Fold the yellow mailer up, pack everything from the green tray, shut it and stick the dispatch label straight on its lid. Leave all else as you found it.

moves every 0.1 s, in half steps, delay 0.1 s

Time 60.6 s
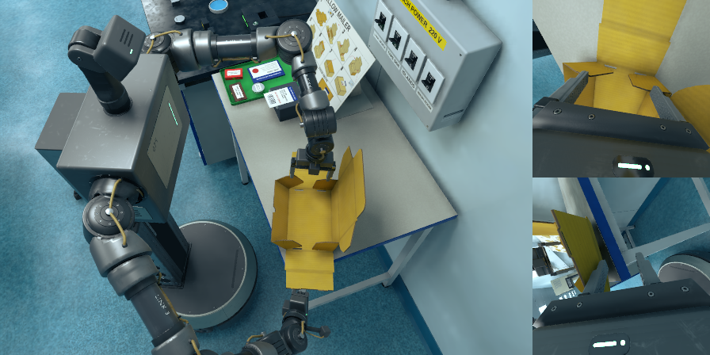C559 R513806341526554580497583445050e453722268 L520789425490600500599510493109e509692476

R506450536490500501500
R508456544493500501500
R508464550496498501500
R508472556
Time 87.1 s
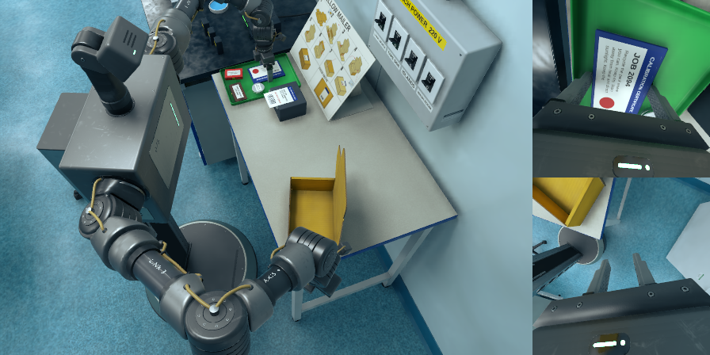C559 R516760329502599513578507438041e470670283 L482809568500600500533500405096e434701567

hold
hold
L500500500500500500496
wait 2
L500468500
L500432500
L499404499
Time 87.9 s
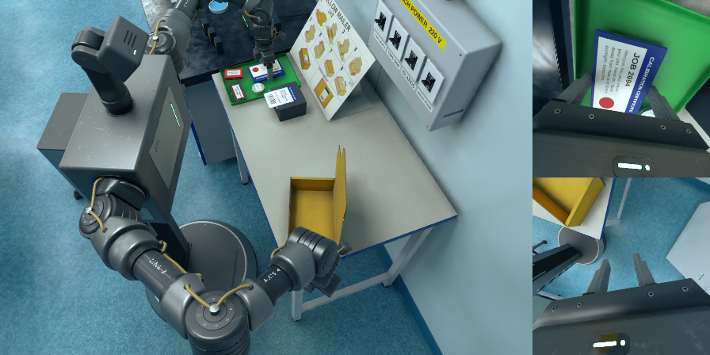C559 R517760329502599513578507438041e470670283 L482805568500600500533500405096e433701567

L500396494501498501500
L516408479501494501500
L539430459501490501500
L565462435500484500500
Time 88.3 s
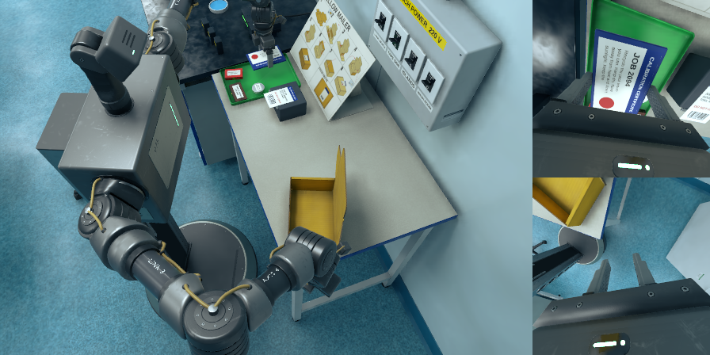C559 R516760329502599513578507438041e470670283 L485784564500600500536500407096e428698568

L586486416500478500500
L595498402499476501500
L598500397499476501500
L595500391500474500500
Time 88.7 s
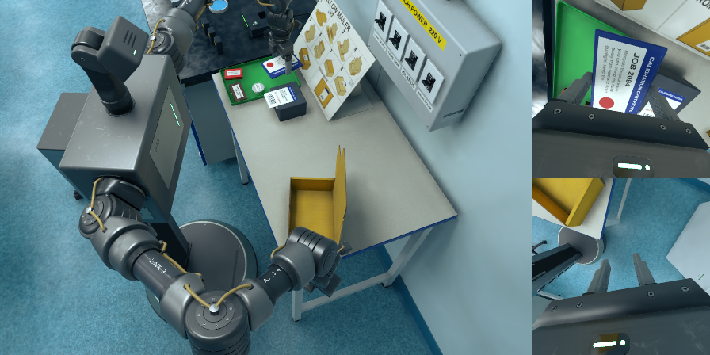C559 R517760329502599513578507438041e470670283 L501783548499600500549500413096e443696564

Re500498500 L588500389499472499500e611480444
L574500380499472499500e602482442
L559498372499472499500e595486435
L534500363500472500500e585484436
